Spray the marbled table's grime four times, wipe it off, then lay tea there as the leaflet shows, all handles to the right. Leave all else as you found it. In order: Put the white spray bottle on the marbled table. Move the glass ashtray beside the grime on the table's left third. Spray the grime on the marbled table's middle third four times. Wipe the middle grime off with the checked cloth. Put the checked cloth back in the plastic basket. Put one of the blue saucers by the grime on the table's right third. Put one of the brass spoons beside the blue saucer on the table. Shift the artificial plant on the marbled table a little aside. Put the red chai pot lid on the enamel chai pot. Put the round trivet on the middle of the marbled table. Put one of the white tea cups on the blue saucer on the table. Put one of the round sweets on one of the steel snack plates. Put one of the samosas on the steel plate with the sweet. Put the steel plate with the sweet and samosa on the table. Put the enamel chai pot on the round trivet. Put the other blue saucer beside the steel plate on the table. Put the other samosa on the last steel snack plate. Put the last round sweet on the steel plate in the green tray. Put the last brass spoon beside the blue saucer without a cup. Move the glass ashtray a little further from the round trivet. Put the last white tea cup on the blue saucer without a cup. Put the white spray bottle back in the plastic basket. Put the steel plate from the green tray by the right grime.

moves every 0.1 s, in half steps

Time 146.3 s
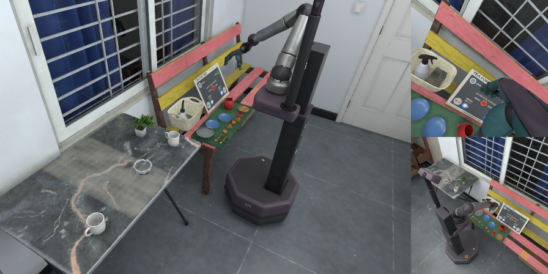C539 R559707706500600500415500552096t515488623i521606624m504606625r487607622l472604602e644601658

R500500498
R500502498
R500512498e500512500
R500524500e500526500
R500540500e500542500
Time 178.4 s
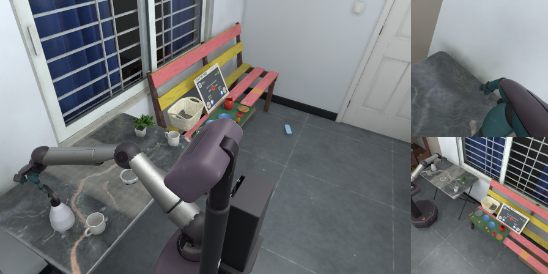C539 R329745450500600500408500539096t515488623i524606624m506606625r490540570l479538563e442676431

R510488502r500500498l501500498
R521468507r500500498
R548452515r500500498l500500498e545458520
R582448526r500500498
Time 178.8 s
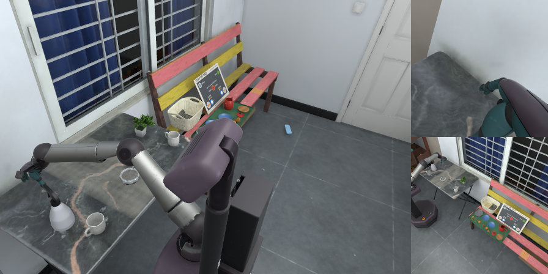C539 R332741452500600500408500539096t515487623i524606624m506606625r490540568l479538561e444673432

R611458535500498500500
R630470541l500501499
R638482542
R640490543
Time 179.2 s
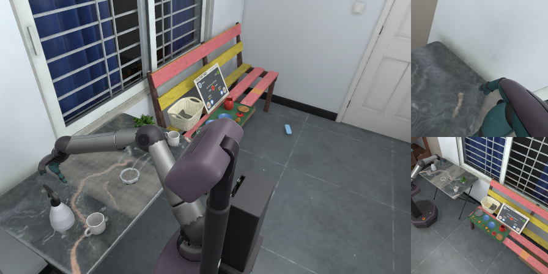C539 R349737457499600500408499539096t515487623i524606624m506606625r490540567l479539560e461660436

R640496543
R642500543
R642502543
R642502543e611464508
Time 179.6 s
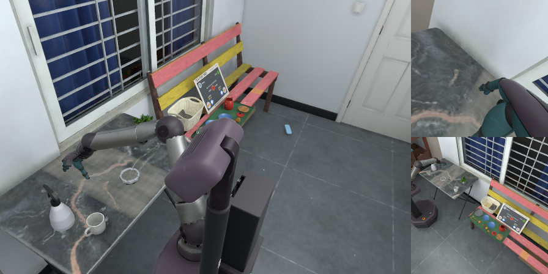C539 R371736464499600500408499538096t515487623i524606624m506606625r490540567l478539560e478651438

R640502543e611472508
R640502543
R640502543
R640502543
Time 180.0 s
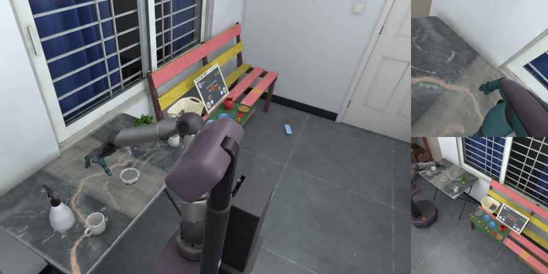C539 R393737471499600500408499538096t515487623i524606624m506606625r490540567l478539560e496646438

R640502543
R638502542
R629502538
R608502532
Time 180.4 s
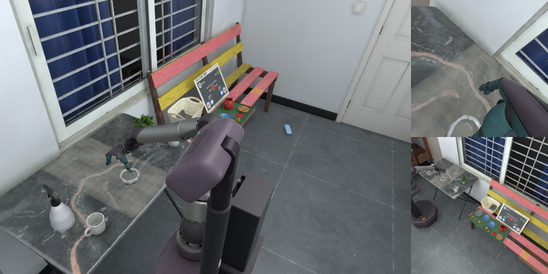C539 R417737478499600500408499538096t515487623i524606624m506606625r490540567l478539560e513645437

R577502521
R545502512
R521500505
hold
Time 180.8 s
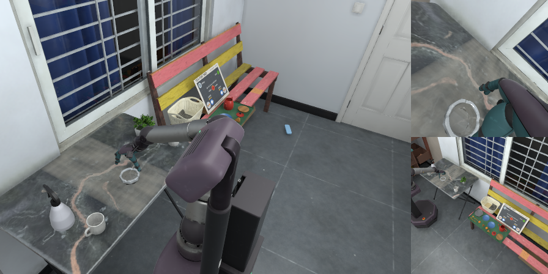C539 R424737480499600500408500538096t515487623i524606624m506606625r490540567l478539560e521646437

hold
hold
R502524498
R500550498500500498500
R501574496e477518530
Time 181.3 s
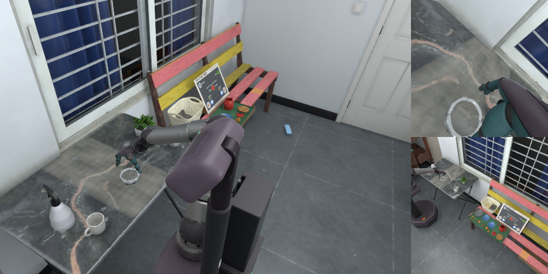C539 R425742480500600500408500538096t515487623i524606624m506606625r490540567l478539560e520647438

R501584496
R502576498
R502560498
R502538498
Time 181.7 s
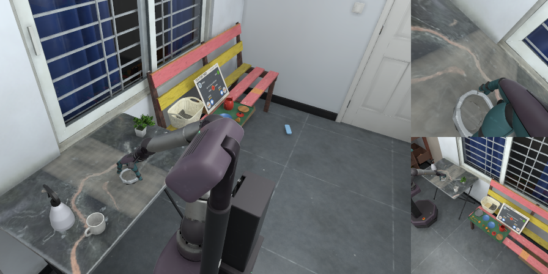C539 R425753480501600500408501538096t515487623i524606624m506606625r490540567l478539560e516650443

hold
R500506498
hold
hold
hold
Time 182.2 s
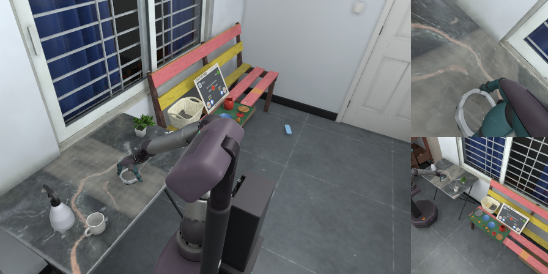C539 R424755480500600500408500538096t515487623i524606624m506606625r490540567l478539560e515650443

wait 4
R500500498
hold
hold
hold
Rt500505501i500495501m500494500
Rt500512501i500488501m500488500
Rt500512501i500487501m500488500
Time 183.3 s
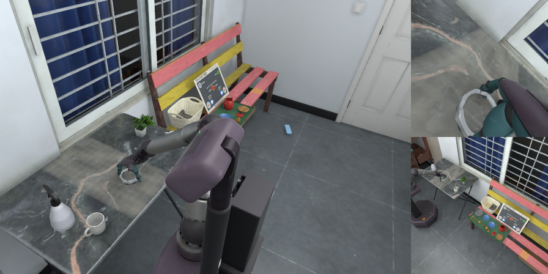C539 R424755480501600500408501538088t515495624i524598626m506598625r490540567l478539560e515650443

Rt500506500i500502500m500490500
Rt500504501i500501500m500499500r500500499
Rt500512502i499495501m500495500r500500497l500500498
Rt500520502i499488501m500491500l501500497
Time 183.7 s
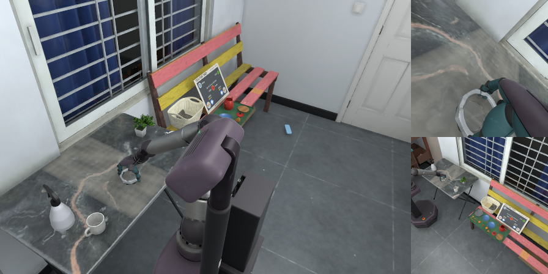C539 R424755480501600500408500538084t516498624i524596626m506597625r490540565l478539559e515650443

Rt500522501m500489500r500500497
Rt500522501i499491501m500488500r500500497l501501497
Rt500521501r500500497
Ri499490501r500500497l501501498
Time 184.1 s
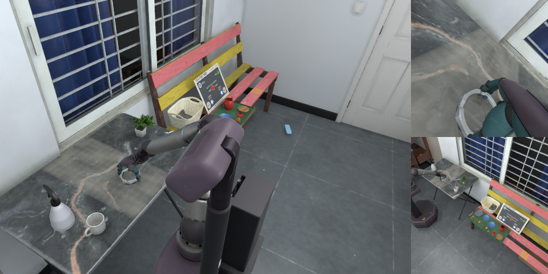C539 R424755480501600500408501538083t515499625i524596626m506597625r490540561l479540555e515650443

Rr500500497l500500498
hold
Rr500501497l500500498
hold
R500494498
R500486498t499520501r500501499l500501499
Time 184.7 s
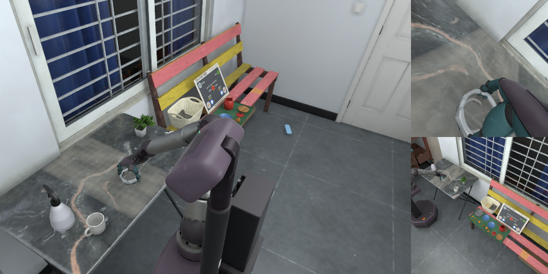C539 R424755480501600500408501538082t515499625i524596626m506597625r490540558l479540552e515650443

R500474498
R502460498
R502452498i500491501r500501499l500501499
R502458498
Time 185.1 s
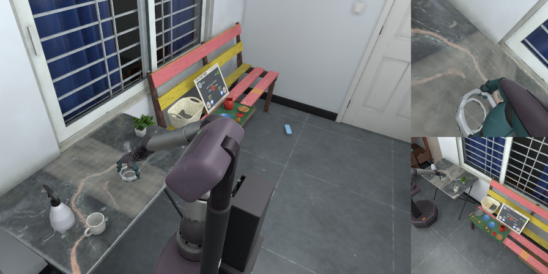C539 R424751480501600500408501538082t515499625i524596626m506597625r490541557l478541552e517649441

hold
Rm500487500r499501499
hold
hold
hold
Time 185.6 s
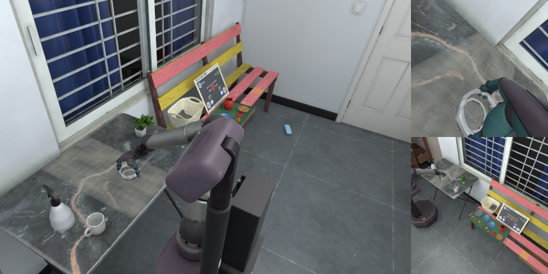C539 R424748480501600500408501538082t514499625i524596626m506597625r490542556l478542551e518648440

R475494491
R449490483
R412486471
R387482463502500500500
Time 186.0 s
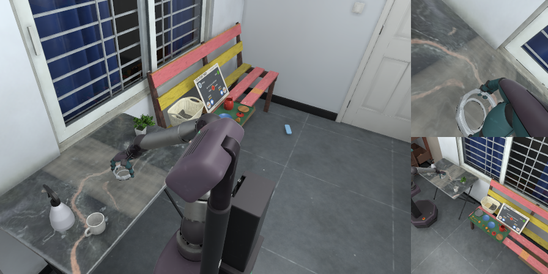C539 R418747478501600500408501538082t514499625i524596626m506597625r490542556l478542551e512647440

R373480456t501520501i499491501r500501500
R367478454
R365478454e393506491
R363478454e397514494
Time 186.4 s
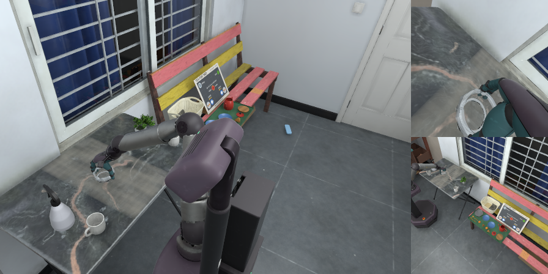C539 R398744472501600500408501538082t515499625i524596626m506597625r490543556l478542551e495647439

R363478454
R363478454
R363478454
R363478452
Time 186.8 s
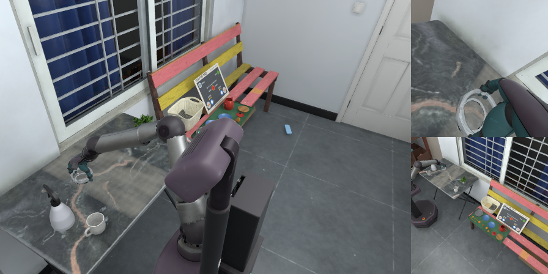C539 R373741464501600500408501538082t515499625i524596626m506597625r490543556l478542551e479650438

R363480452
R365480454
R365486454
R365490454
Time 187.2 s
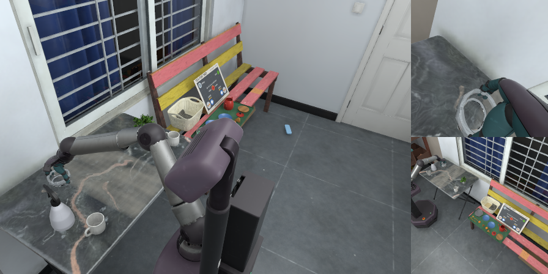C539 R351739457501600500408501538082t515499625i524596626m506597625r490543556l478542551e463658435

R365502454
R371512455
R397528463
R430538474
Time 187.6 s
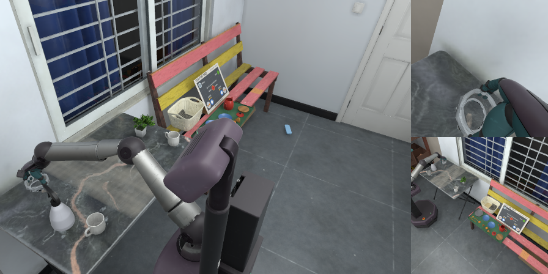C539 R333741451501600500408501538082t515499625i524596626m506597625r490543556l478542551e446670431

R464532488
R485518495
hold
hold
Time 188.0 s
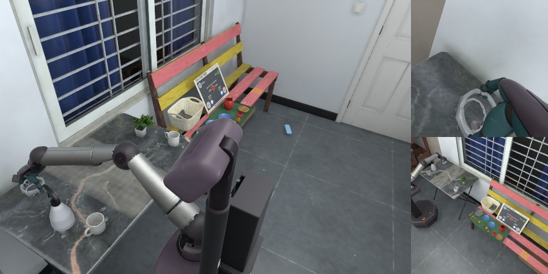C539 R328745449501600501408500538082t515499625i524596626m506597625r490543556l478542551e441675429

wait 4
R503496503
hold
hold
hold
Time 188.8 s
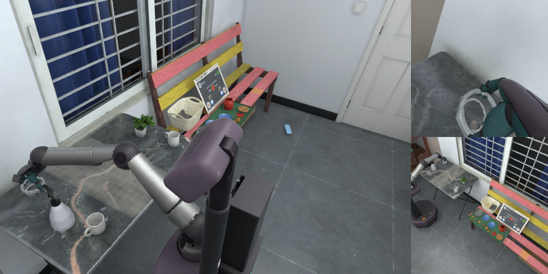C539 R328745450501600501408500538082t515499625i524596626m506597625r490543556l478542551e441675429

hold
R504514501500500502500
R504530501e497516512
R504542501
R502542500498500502500
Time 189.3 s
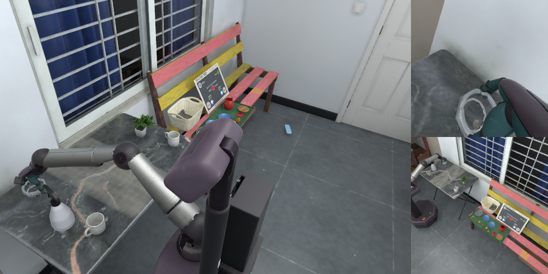C539 R329749450500600500408500538082t515499625i524596626m506597625r490543556l478542551e441676430

R502536498t501520501i498490501m501488500
R502528498
R502518498
hold
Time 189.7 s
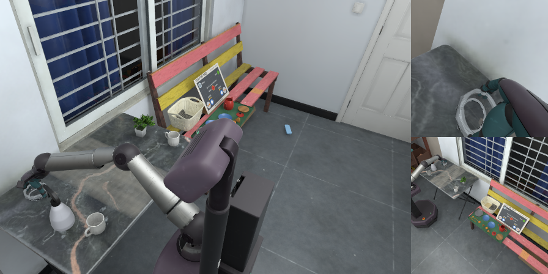C539 R329754450500600500408500538082t515499625i523595626m506597626r490543556l478542551e440678431

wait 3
R502498500t500515501i499493501m500491500
Rt500505500i500498500m500497500
Rt500499500i500501500m500501500
Rt500497500i500503500m500503500
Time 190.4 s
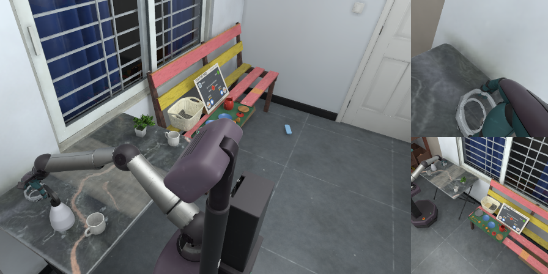C539 R328755450500600500408500538085t515497624i524596625m506598625r490543556l478542551e440679431

Rt500495500i500505500m500505500
Rt500491499i500505500m500509500r500498503l501498502
Ri500506499m500506500r500499503l500499503
Ri500504499r500498506l501498506
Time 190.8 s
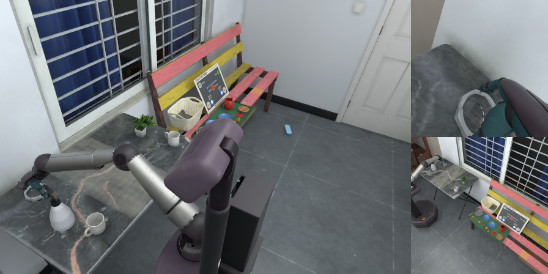C539 R328755450500600500408500538096t515490624i524602625m506605626r490542557l478541552e440679431

Rr500500504l500499504
Rr500499503
Rr500500502l500500502
Rr500500502
Rr500500502
Rr500500502l501500502
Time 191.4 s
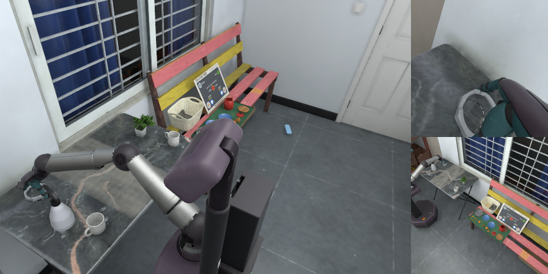C539 R328755450500600500408500538096t515487623i524605625m506606626r490541564l478539558e440679431

hold
hold
Rr500499501
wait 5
R504494501
R504470501
R506444499498502502500
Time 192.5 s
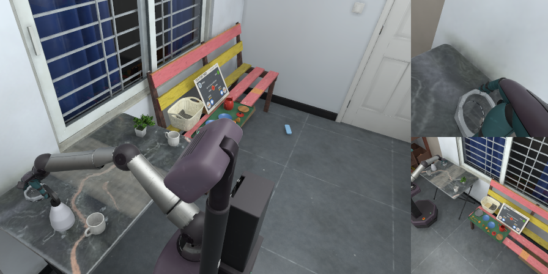C539 R329754450500600500408500538096t515487623i524605625m506606626r490540566l479539560e441678431

R526426495488502510500
R549424490478502518500
R569436486468500526500
R580448483461500528500
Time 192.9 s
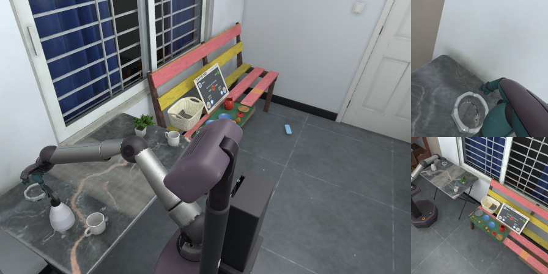C539 R332744449494600493408497539096t515487623i524605625m506606626r490540566l479539560e450669435

R584458481459500530500
R586462480458502532500
R586464480458502532500
R587466478456502531500
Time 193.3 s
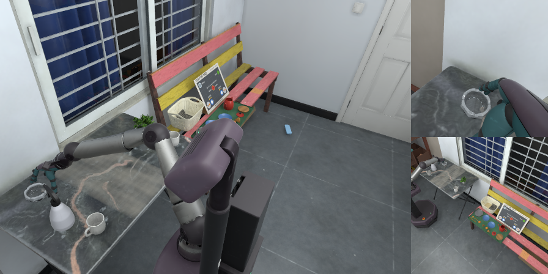C539 R346737444476592470410490541096t515487623i524605625m506606626r490540566l479539560e468663445

R586468480456502533500
R586468480456500533500
R584466480456500533500
R584466480456500533500
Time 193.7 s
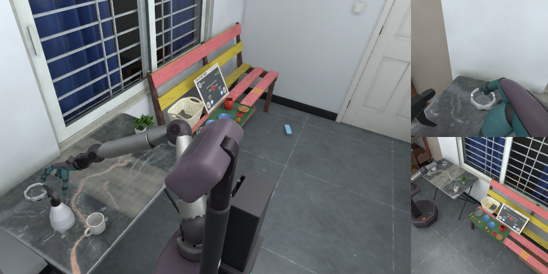C539 R359732440461577450412484545096t515487623i524605625m506606626r490540566l479539560e487668457

R584466480458502534500
R584466480458502534500
R583466477458500534500
R581468477458500532500
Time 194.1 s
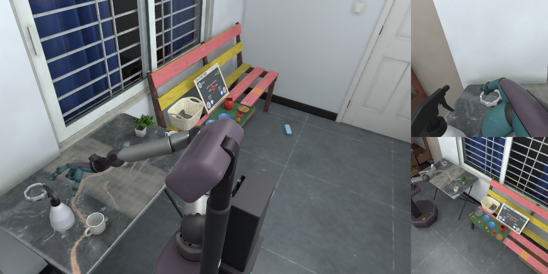C539 R371726436448556436416480550096t515487623i524605625m506606626r490540566l479539560e506684469

R570472480463500529500
R557474484471500522500
R537482490480500516500
hold
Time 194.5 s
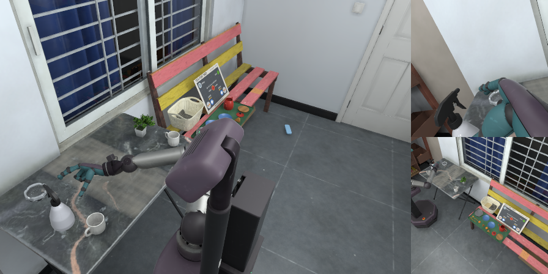C539 R380722434442537428419478554096t515487623i524605625m506606626r490540566l479539560e519702473

hold
hold
hold
hold
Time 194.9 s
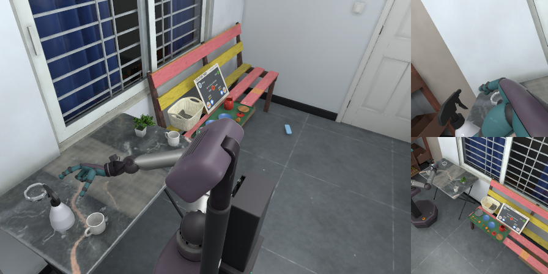C539 R381721433441534427419477555096t515487623i524605625m506606626r490540566l479539560e520705473

hold
R501500496
R499502496
hold
R501500496
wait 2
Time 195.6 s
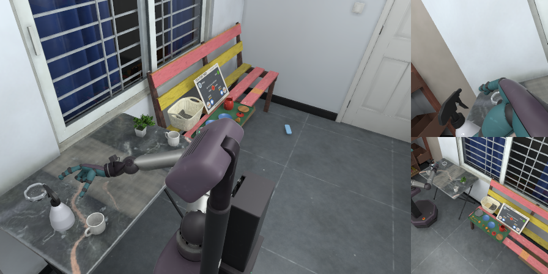C539 R381721433441534427419478554096t515487623i524605625m506606626r490540566l479539560e520705473

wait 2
Rr500500501
Ri499501500m499500500r500498512l501498505
Ri498501500r498512541l501500525
Rm498500500r497541554l497523546
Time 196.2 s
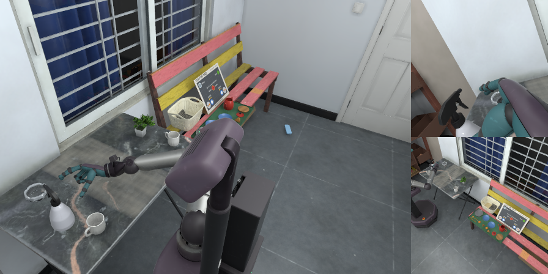C539 R381721433441534427419478555096t515487623i522606624m505606626r489541593l480536575e520705473

Ri498500500r497564541l491558540
Rr499556516l492559519
Rl496541498
Rr501512498l500516494
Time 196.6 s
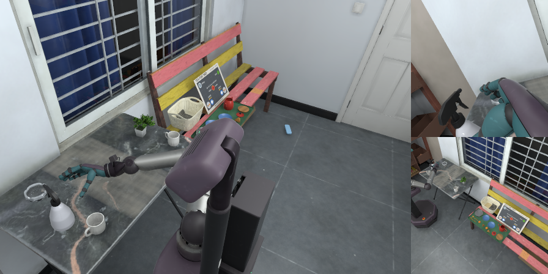C539 R381721433441534427419478554096t515487623i521605624m504606626r487603622l472596606e520705473

R500500498t500504501i500497501m500496500r500500499
R498502491500508500500t500509503i500498501m500499500
R496504481500518500500t500503501i500497501m500497500
R494508470500528498500e473402482
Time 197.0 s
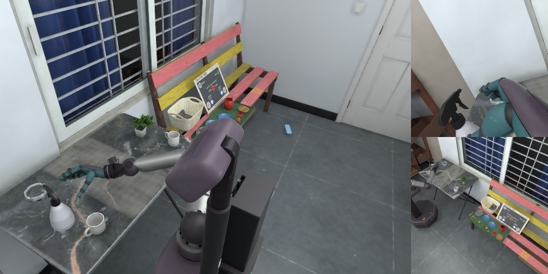C539 R380722431437534430422478559095t515493625i521602625m504604626r487603621l472602603e520702473

R494512462500536498500e455374472
R491514457502542500500t500499500
R489514455502546500500
R482518453502548500500
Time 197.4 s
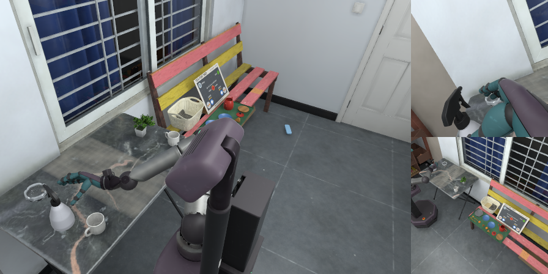C539 R378724426425534443435478572096t515491624i521601626m504603626r487603621l472602603e511683468

R476520452502548498500
R463526453502540498500
R453526455502530498500
R450524465
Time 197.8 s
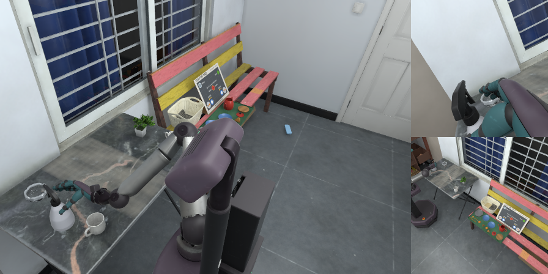C539 R373728420415535461452478585096t515491624i521601626m504603626r487603621l472602603e491673462

R457518474500510500500
R473512484
R486506491500502500500
hold
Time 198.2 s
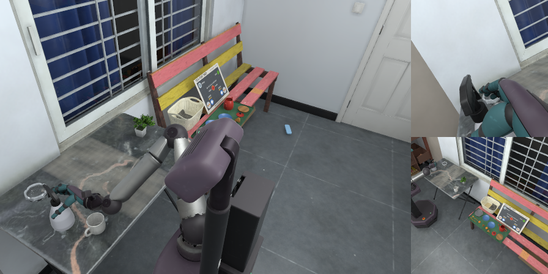C539 R367730417413535465456478587096t515491624i521601626m504603626r487603621l472602603e481675461

R500500498
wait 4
R502496500
hold
hold
R502498500
hold
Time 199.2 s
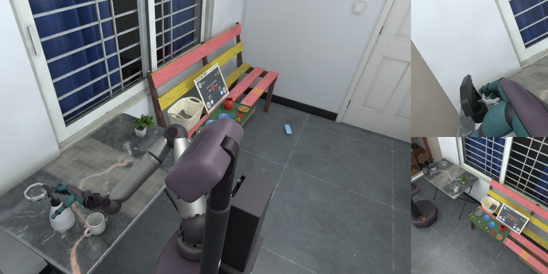C539 R367730417413535465456478587096t515491624i521601626m504603626r487603621l472602603e481675460

hold
R502498500500492500500
R502498500500484500500
R502498500500474500500
R502498500500466500500
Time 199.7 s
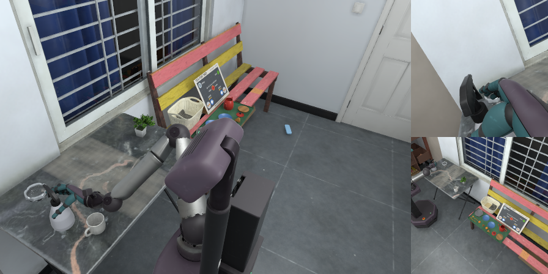C539 R367730417416535459450478584096t515491624i521601626m504603626r487603621l472602603e484676462

R500498500500460500500
R502500500500458500500
R502500500500456500500
R502500500500458500500
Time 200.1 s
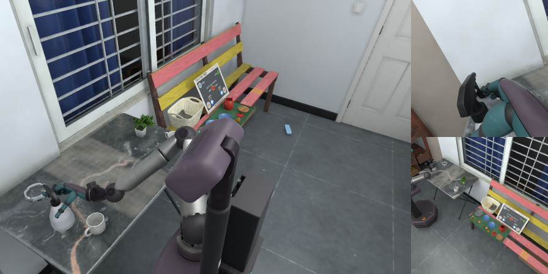C539 R367730416425535444435478573096t515491624i521601626m504603626r487603621l472602603e492683467

R502500500500464500500
R502500500500472500500
R502500500500482500500
hold
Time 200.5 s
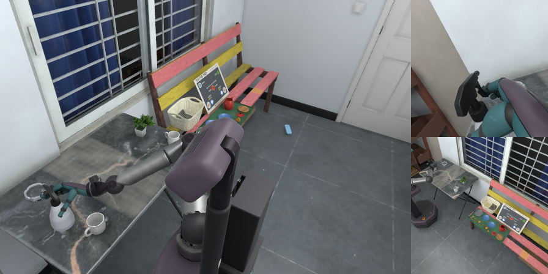C539 R367730415438535430422478558096t515491624i521601626m504603626r487603621l472602603e497694472

hold
hold
hold
hold
Rt500512500i500491500m500489500r500488500l500491504
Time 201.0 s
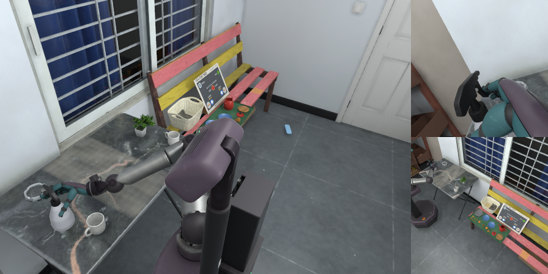C539 R367730415439535429421478557096t515491624i521601626m504603626r487603621l472602603e498696472

hold
Ri500491499m500489499r500488500l500492504
R502498498t500509499i500492499m500489499r500488500l500491503
Rt500510500i500490500m500488500r500494500l501490502
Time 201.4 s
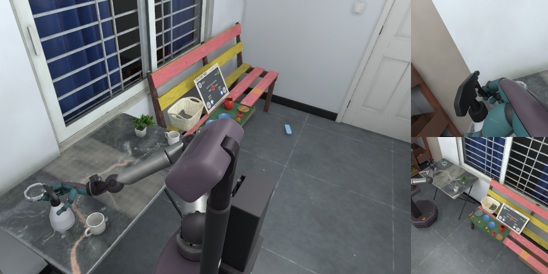C539 R367730415439535429421478557070t515504624i521590625m504589625r487588622l472592608e498696472

Rt500506500i500495500m500495500r500495500
Rt500505500i500495500m500496500r500497500l500496500
Ri500499500m500501500r500495500l500497500
Rt500512499i500494500m500498500
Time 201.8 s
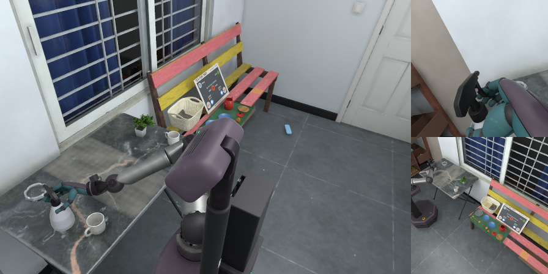C539 R367730415439535429421478557056t515512624i521584625m504582625r487582622l473583609e498695472

Rt501520497i500490499m500496499
Rt501519497i500489499m500495499
Rt499492501i500499500m500500501r500501500l500501500
Rt498487501
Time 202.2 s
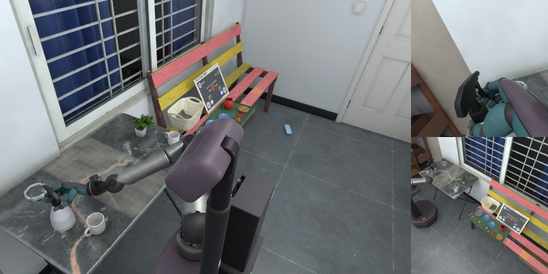C539 R367730415439535429421478557041t517523623i521580625m504578624r487580622l473582610e498695472

Rt498485501m500502501
Rt499493500
Rt500499500
Rt500503500
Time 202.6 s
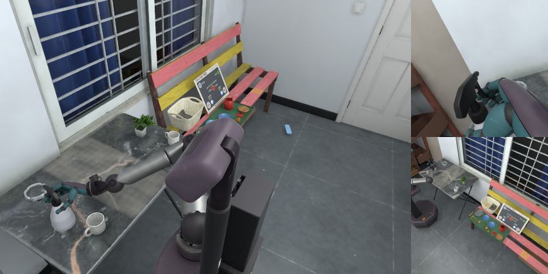C539 R367730415439535429421478557055t515510624i521581625m504580626r487580622l473582610e498695472

hold
Ri501499500
hold
hold
